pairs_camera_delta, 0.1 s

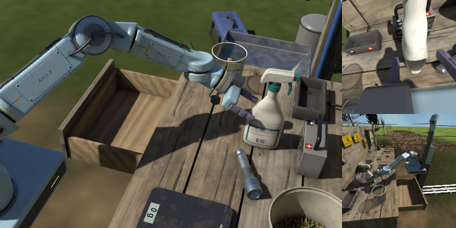R 245 -41 1225, 86 50 12, -28 64 -72, 72. Base. Camera 1756, 4 -75 -66

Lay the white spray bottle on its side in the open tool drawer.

position x=+27 y=+18 z=+3 rotation rx=+0.0 ry=-0.1 rz=-0.1 | base forward=+0 left=+0 turn_left=+0.0
